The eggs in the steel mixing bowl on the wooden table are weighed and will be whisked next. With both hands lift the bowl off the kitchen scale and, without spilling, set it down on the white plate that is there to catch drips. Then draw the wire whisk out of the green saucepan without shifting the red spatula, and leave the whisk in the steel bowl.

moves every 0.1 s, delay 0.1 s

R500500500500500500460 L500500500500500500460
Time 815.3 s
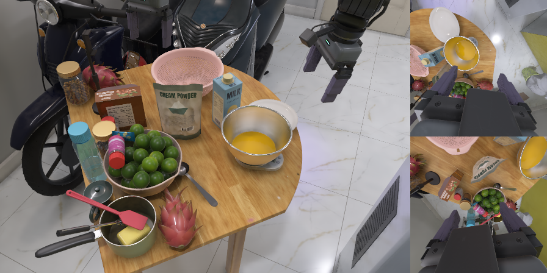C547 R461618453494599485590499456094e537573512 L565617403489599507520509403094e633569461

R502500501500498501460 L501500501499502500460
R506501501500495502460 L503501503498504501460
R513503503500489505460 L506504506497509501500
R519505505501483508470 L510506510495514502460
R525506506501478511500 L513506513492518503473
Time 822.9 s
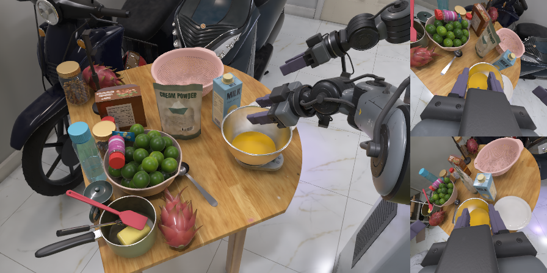C547 R556637448427564522547524585044e662557470 L530637402442564550547476585045e555560302

R500521500e500521500 L500521500e500521500
R500525500e498522499 L500526500e501521502
R500524500e499521499 L500524500e500521501
R500521500e500521500 L500521500e500520500
R500519499e500520500 L500520500e500520500
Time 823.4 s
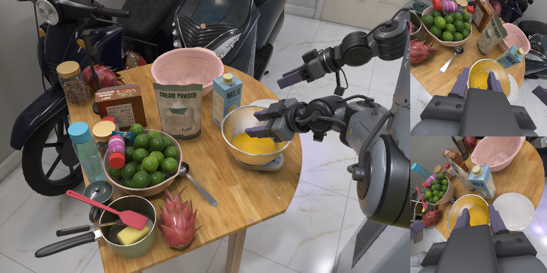C547 R556650448427564523547524585044e661568469 L530649402442564550547476585045e555571302

R500520500e500520500 L500520500e500520500
R500520500e500520500 L500519500e500520500
R500519500e500520500 L500519500e500520500
R500519500e500520501 L500519500e500520500
R500516500e502519501 L500516500e499519498
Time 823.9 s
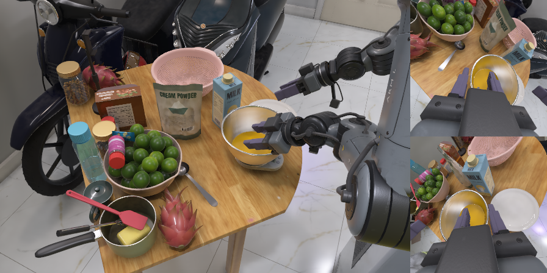C547 R556661448427564523547524585044e661580469 L530661402442564550547476585045e555583302

R500508500e502513501 L500508500e499513498
hold
hold
L500501500
hold
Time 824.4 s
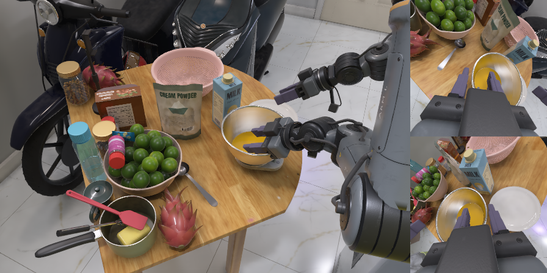C547 R556664448427564522547524585044e662585470 L530664402442564550547476585045e555588301

hold
R498504501 L499504501
R496509502 L497509503
R493516503 L494515506
R491521504 L493521508
R490524505 L492524509
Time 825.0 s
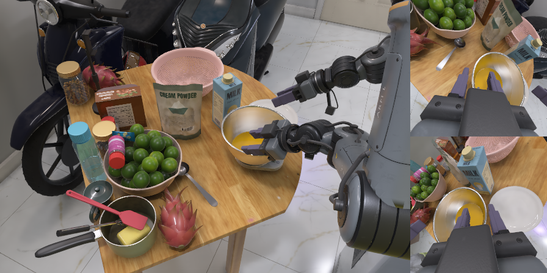C547 R554668449427564523547524585044e659587469 L529668403442564550547476585045e555590304

R489524504 L492524510500501500500
R489522504 L491521509
R490519503 L491518507
R491516503 L493516506
R492513502 L495514505
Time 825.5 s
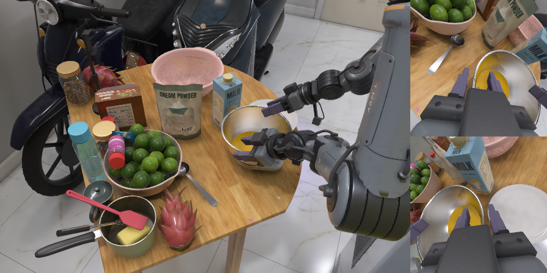C547 R548681451427564523547524585044e650593466 L524681409442564551548476585045e555595313

R495509501 L496509503
R497506501 L498505502
L500503501
hold
hold
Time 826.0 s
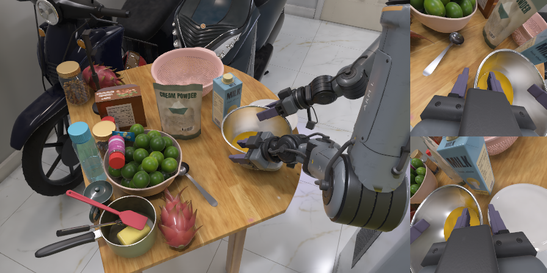C547 R545685452427564523547524585044e648594466 L522685410442564551548476585045e555596315

hold
R500500500500500500460 L500500500500500500460
R500500500500500500460 L500500500500500500460
R500500500500500500460 L500500500500500500460
R500500500500500500460
R500500500500500500472 L500500500500500500464
hold
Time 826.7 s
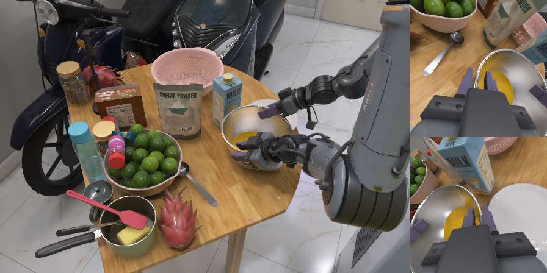C547 R545685452427564523547524585013e648594466 L522685410442564551548476585022e555596315

hold
hold
hold
R500496500 L500496500e497500499
R500492500 L500492500
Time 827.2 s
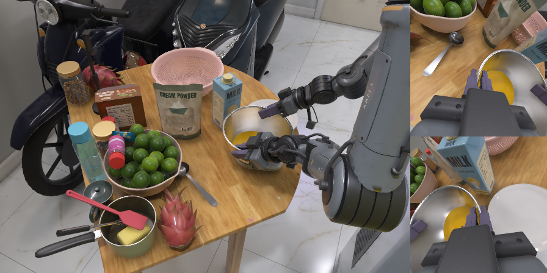C547 R545685452427565522547523585010e648594466 L522685410443564551549477584012e554595315

R500486500 L499486501
R500483500 L499483500
R500486500 L499485500
R500490500 L499490500
R500494500 L499494500
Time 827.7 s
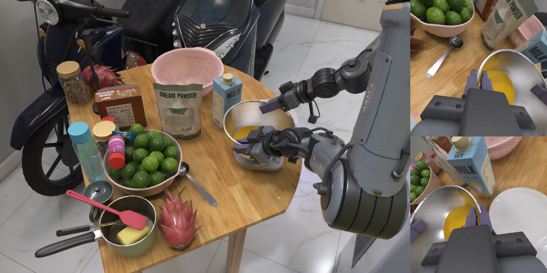C547 R545678452427565522547523585010e651592467 L522678410443565551549477584012e553594312

hold
hold
hold
R503500503 L502500504
R506500507 L505499508
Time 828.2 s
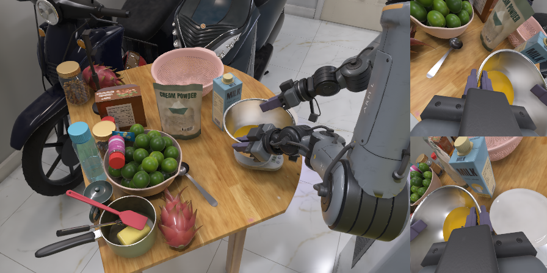C547 R545677452427564523547523585010e652592468 L522677410443564551549477584012e553594312

R512499513499502501500 L511499514501499499500
R518499518e511491515 L515500520501500499500
R524500524499503500500e514488519 L521500526501501499500
R528501529 L524500531
R529501532500503501500 L526501534501501500500e514511529
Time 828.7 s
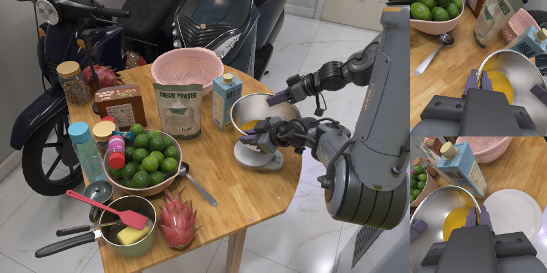C547 R553677460427565524549524584010e656588474 L529677419444564552551477583012e557597318

R530502532500503500500 L525502535501501500500e513510531
R525504531499503500500 L521503534501501499500e514508531
R520506531499503500500 L516506534501501499500e513506532
R513508532 L510508534e510505534
R507510531500502500500 L504509533501500499500
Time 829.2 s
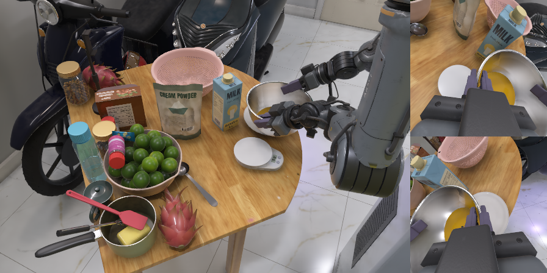C547 R568679478429564527553524582010e663581484 L542679438446564555554476581012e564602335

R501511528 L499511530
R498513523499502501500 L496513524500500499500
R498513518 L496513519
R498512513 L497512513
R499511507 L498511507
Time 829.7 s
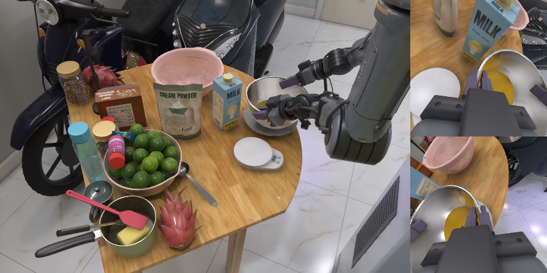C547 R568687493429564529554524580010e659582489 L542687454448564556556476579012e566602353

R500509503 L499509503
R500505501 L499506501
R500503501 L499503501
R500501500
hold
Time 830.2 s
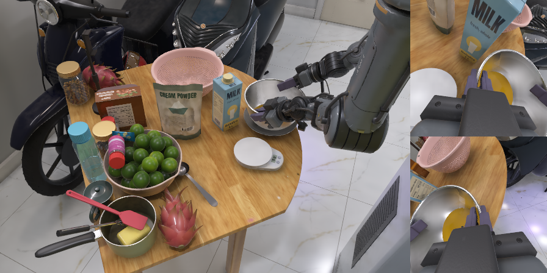C547 R568690495429565529555524580010e658583488 L541690456448564556556476579012e567602356

hold
R500501500500501501530 L500501500501498500528
hold
R500501500
hold
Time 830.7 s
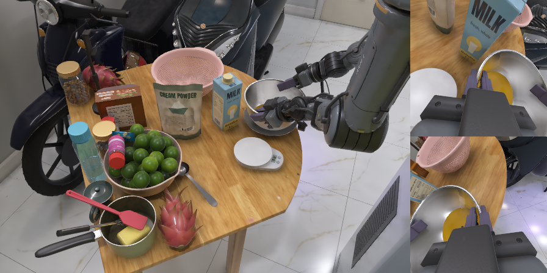C547 R568690495429565529555524580010e658583488 L541690455448564556556476579012e567602356

hold
hold
R500499500500500500500 L500500499500500500500
hold
R501498500 L501498499
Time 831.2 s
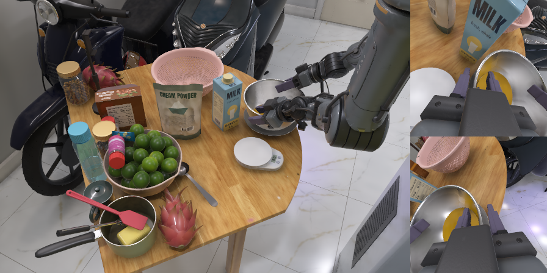C547 R568690495429564529555524580040e658584488 L541690456447564556555476580040e567602357

R502495499 L502494498
R505488498 L503488495
R508481497 L504482492
R511475495 L501478487500499499500e494501476
R515470494 L494478480501497499500e490500470
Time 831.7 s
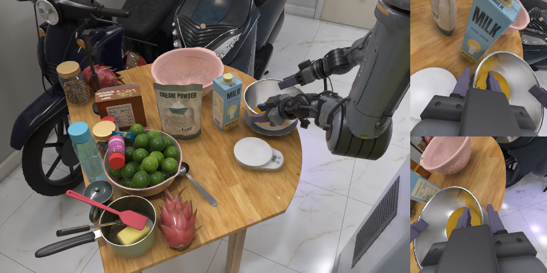C547 R571684494429565529555524580040e664578490 L543684453448564556555476580040e566603348

R517467492 L483482472502496499500
R520466492e517474513 L474488465502495498500
R519469492 L468492461503495497500
R517472492 L464493460503494497500
R514478494 L463494459503494497500e481489462
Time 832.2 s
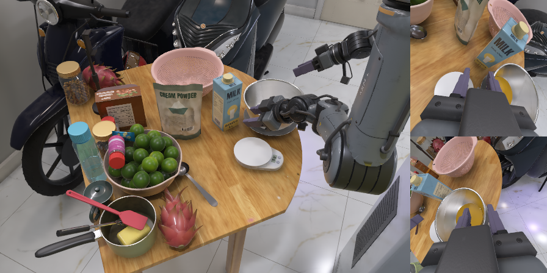C547 R580667490429565529555524580040e671566496 L532676437446565554548471583040e560601331

R510486496 L464494460503494497500e479487464
R504492498 L462493460503494497500e481485465
L462493459503494497500e483483467
L462493460503494497500e484481469
R500500500 L462493461503494497500e484480471
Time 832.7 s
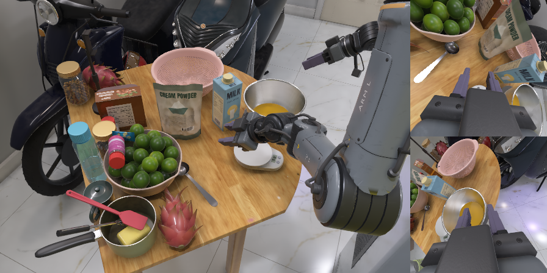C547 R585660488429564529555524580040e675560498 L512672414444565551535464586040e550593311

L462493460503494497500e484479472
L463493460503494497500e484478474
L463493460502494497500e485477476
L462493461502494497500e486477479
L462494461503494497500e486477481
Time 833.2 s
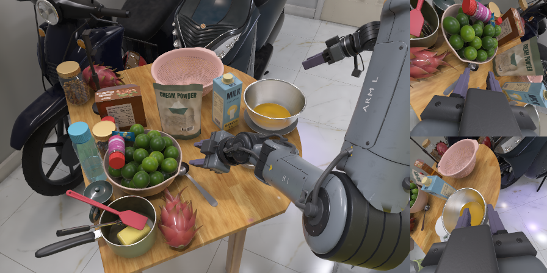C547 R585660488429564529555524580040e675560498 L489668389442567547521457588040e539578293

L462494460503493497500e487477483
L461494460503493497500
L461495462503494497500
L461496462502494497500
L460496462502494496500
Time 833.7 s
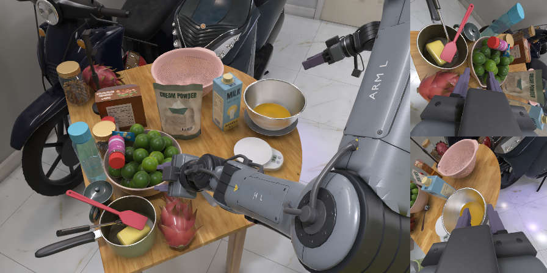C547 R585660488429564529555524580040e675560498 L467665367440567543508451587040e533567286

L460496463503494496500
L460496463503494497500
L461497463502494497500e488491499
L460498463502494497500e488493502
L462500467502495497500e490499505
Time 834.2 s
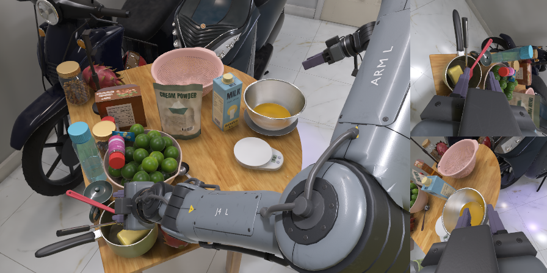C547 R585660488429564529555524580040e675561498 L447663348440569540495447585040e529562284

L468504475502495497500e490505510
L474508485502496498500
L480511495
L487511501
L492508502
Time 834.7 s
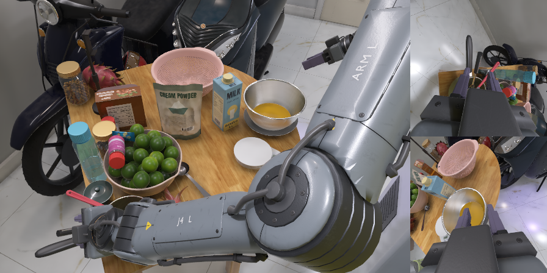C547 R585660488429564529555524580040e675560498 L429667337440570538487444582040e523567292

L496505501
L499502501
hold
hold
hold
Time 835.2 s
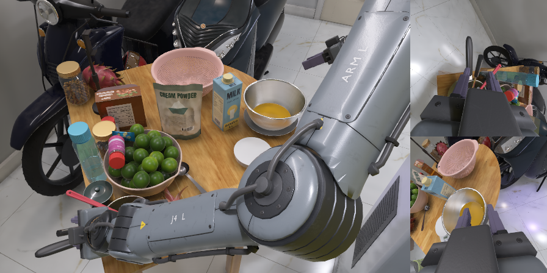C547 R585660488429564529555524580040e675560498 L428669337440570538487445582040e522568293

L497504501
L493509504
L488514508
L484518510
L484518510
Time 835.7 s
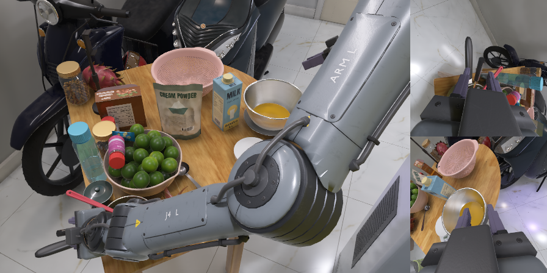C547 R585660488429564529555524580040e675560498 L424674340440570538487444582040e520571299

L487516509
L491511506
L495506503
L498503501
hold
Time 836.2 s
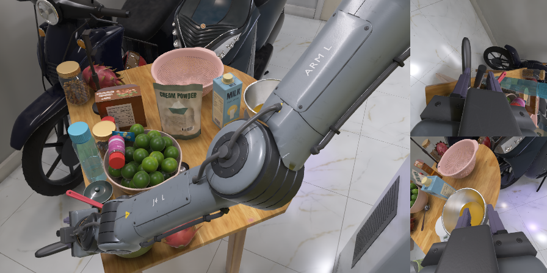C547 R585660488429564529555524580040e675560498 L418680343440570538487444582040e514577313

hold
hold
L499500499500500500460
hold
L500500501
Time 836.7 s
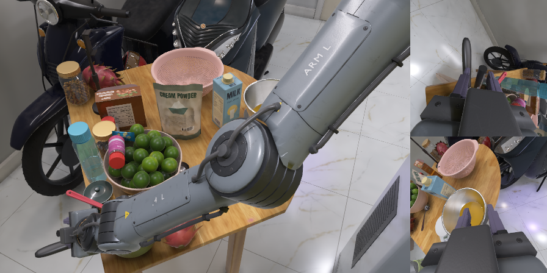C547 R585660488429564529555524580040e675560498 L418680343440570538487445582040e514577313

hold
hold
hold
L500499499
L500498498499500501500
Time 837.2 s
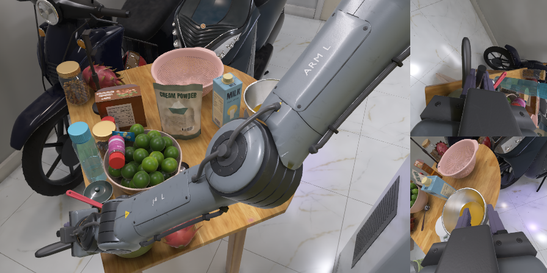C547 R585660488429564529555524580040e675560498 L418680343440570538487445582017e514577313

L500496497498499503500
L500493495497498504500
L501490493497498506500
L501489491496498507500
L501488492496498508500
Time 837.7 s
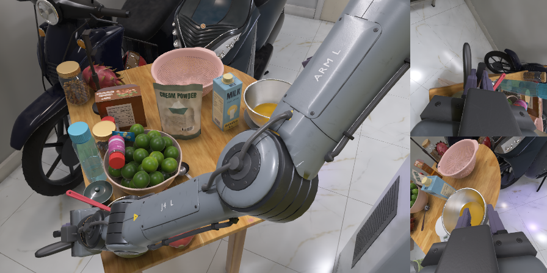C547 R585660488429564529555524580040e675560498 L418676340432567532489449585014e518576306

L501488493497498508500
L502487493497498507500
L503486492497497506500
L503485492498497506500
L503484492499498505500e505492486
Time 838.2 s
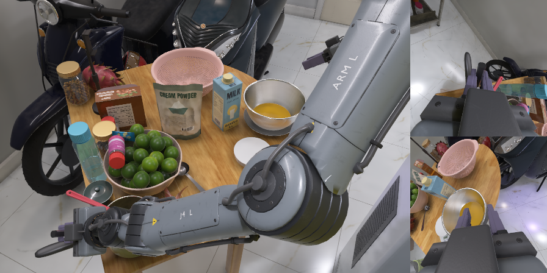C547 R585660488429564529555524580040e675560498 L420669336424559525491452587014e523575301

L503484493499498505500e504491486
L503484492498498504500
L503483492498498503500
L502482492499499503500
L502482492499500503500
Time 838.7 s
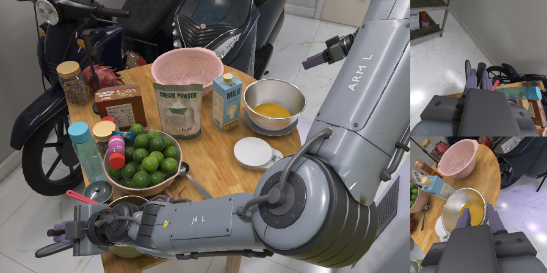C547 R585660488429564529555524580040e675561498 L421660332418554520492454589014e526571293

L502481491
L502479491500500501500
L502478490
L502479491
L501484493
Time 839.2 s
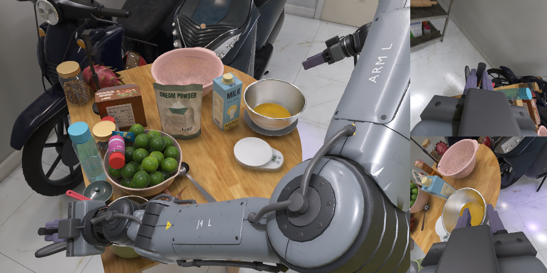C547 R585660488429564529555524580040e675561498 L423648327417552520493455589014e528562285

L500489496
L500494498
hold
hold
hold
L504499503
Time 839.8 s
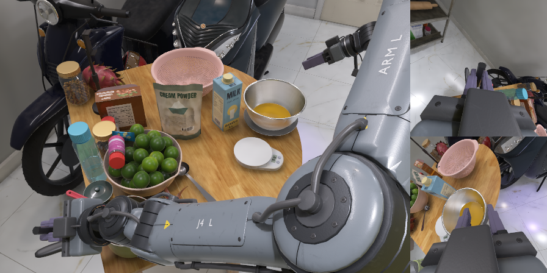C547 R585660488429564529555524580040e675561498 L423644325417552520493455589014e528557281

L509497506501500499500
L517495511
L524492517501500499500
L532490522502501499500
L537489525502502498500e503484491
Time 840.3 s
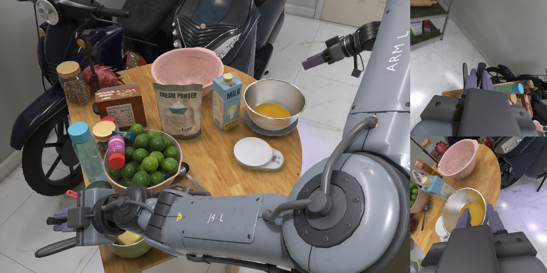C547 R585660488429564529555524580040e675561498 L430642330418553520492454588014e530554279

L539490527502501498500e502488494
L538492530502501499500
L538496533502502498500
L537499534
L536501535502501498500
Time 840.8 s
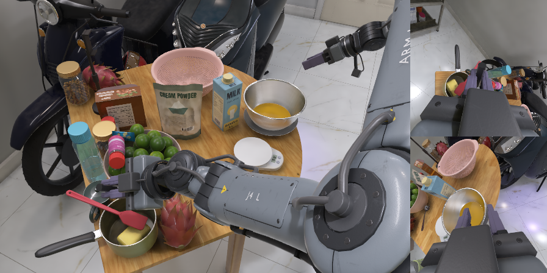C547 R585660488429564529555524580040e675560498 L452637346420555525493451587014e532550276

L536503537502501498500
L535504537502502498500
L535505537502502498500
L535505537502501498500e514531515
L536505537502501498500e515532518
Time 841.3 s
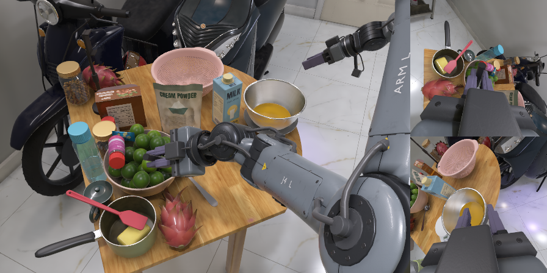C547 R585660488429564529555524580040e675561498 L474639369423557529493448585014e540567282

L535504538502501498500e518532521
L534504538502501498500e520532524
L533504540502501498500e520531527
L532504541502501498500
L530503542502502498500
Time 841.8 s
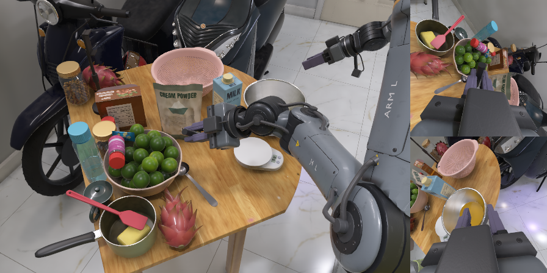C547 R585660488429564529555524580040e675561498 L491641388426559532493446584014e549581293

L529503543502502498500
L527503544502501498500
L527503545502501498500e518522540
L527503545502501498500e516519540
L527504543502501498500e517515539
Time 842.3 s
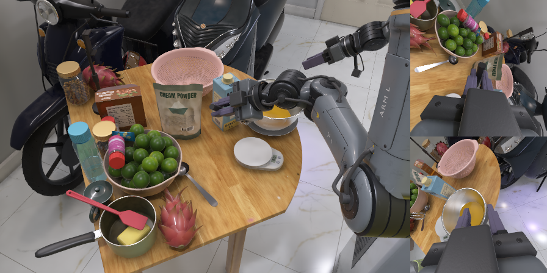C547 R585660488429564529555524580040e675561498 L508643415429560536493443582014e562597318

L526508540502502498500e516511535
L524513536502502498500e513508531
L522520531502501498500e510505527
L520526526502502498500
L518531523502502498500
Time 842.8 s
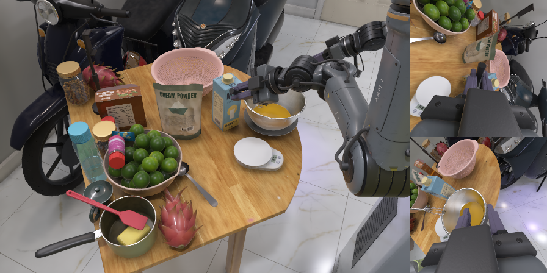C547 R585660488429564529555524580040e675560498 L522651435432561540493440580014e569601335

L517534520501502497500
L516534519501501497500
L515533518502501498500
L514530515
L511525512501501498500e501501517
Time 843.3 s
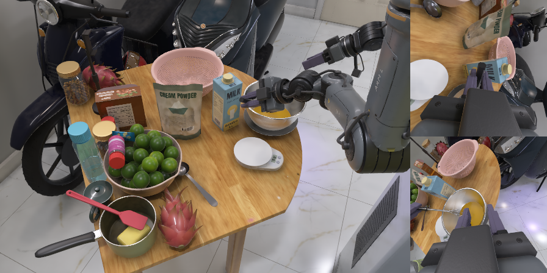C547 R585660488429564529555524580040e675561498 L530668446435562543493438578014e573602345

L508519508
L504514505
L503509502
L501505501
hold
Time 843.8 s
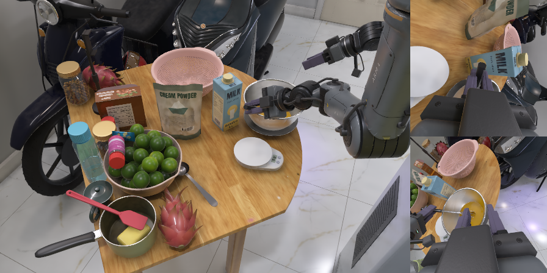C547 R585660488429564529555524580040e675561498 L534678450436563544492437578014e574602352

hold
L500500500
hold
hold
hold
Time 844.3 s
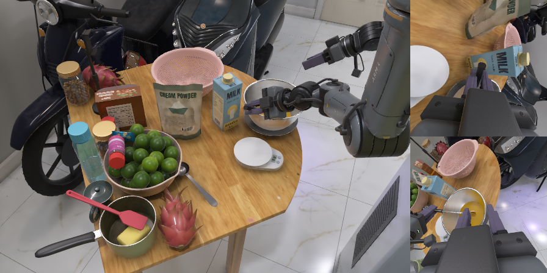C547 R585660488429564529555524580040e675561498 L534678450436563544492437578014e574602352

L500500500500500500524
hold
hold
hold
hold
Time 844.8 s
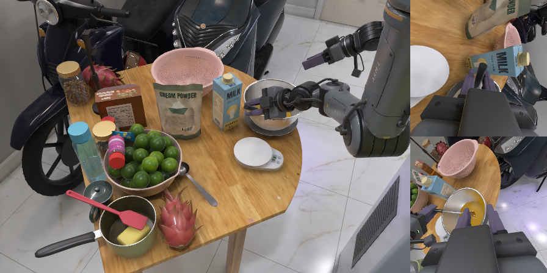C547 R585660488429564529555524580040e675561498 L534678450436563544492437578029e574602352

hold
hold
L502498499
L506495497
L511488492
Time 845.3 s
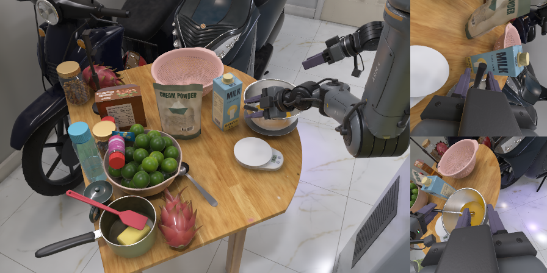C547 R585660488429564529555524580040e675561498 L534678450436563544492437578038e575602352

L516481488
L520474486
L522468485e509497478
L521465485
L519466486500500501500
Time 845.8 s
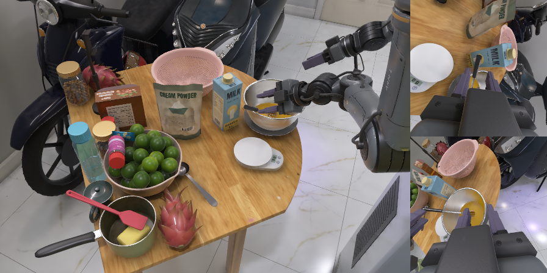C547 R585660488429564529555524580040e675561498 L543666443436563544492437578038e579601342

L515474490
L510482493
L505490497
hold
hold
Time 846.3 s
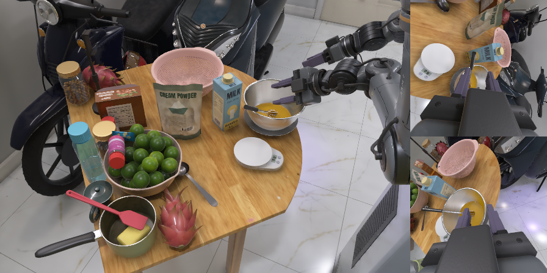C547 R585660488429564529555524580040e675561498 L551653438436563545493437578038e584599336

hold
hold
hold
hold
hold
